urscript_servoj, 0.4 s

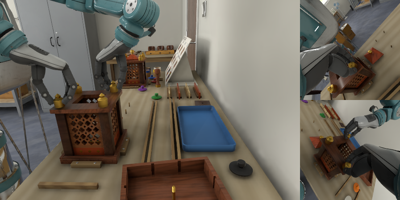R joints 28 28 -65 134 7 -93 53, 317 -51 1001, 0 0 -100, 94 35 0, 17, tips 15 30 124, 24 63 126, 6 63 125. L joints 75 -2 -90 42 99 -108 -143, 430 62 1000, 0 0 -100, 99 -17 0, 18, tips 15 -30 124, 24 -63 125, 6 -63 126. Torso joints 450. Base. Camera 590 -494 1153, -9 94 -34, 100 8 -5
servoj([0.4818, 0.4931, -1.1338, 2.3368, 0.1181, -1.6171, 0.9215]) # right
rq_move(209) # right
set_thumb([0.015, 0.030, 0.124]) # right
set_index([0.024, 0.063, 0.126]) # right
set_middle([0.006, 0.063, 0.125]) # right
servoj([1.3068, -0.0356, -1.5715, 0.7331, 1.7331, -1.8864, -2.4993]) # left
rq_move(207) # left
set_thumb([0.015, -0.030, 0.124]) # left
set_index([0.024, -0.063, 0.125]) # left
set_middle([0.006, -0.063, 0.126]) # left
set_torso([0.450])
set_base([0.000, 0.000, 0.0000])

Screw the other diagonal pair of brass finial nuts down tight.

servoj([0.5632, 0.6070, -1.1316, 2.3189, 0.3707, -1.3785, 0.6614]) # right
rq_move(195) # right
set_thumb([0.015, 0.027, 0.124]) # right
set_index([0.024, 0.066, 0.126]) # right
set_middle([0.006, 0.066, 0.126]) # right
servoj([1.2991, 0.0699, -1.5389, 0.8232, 1.8507, -1.7636, -2.2052]) # left
rq_move(191) # left
set_thumb([0.015, -0.027, 0.124]) # left
set_index([0.024, -0.067, 0.126]) # left
set_middle([0.006, -0.066, 0.126]) # left
set_base([0.000, 0.000, -0.0001])
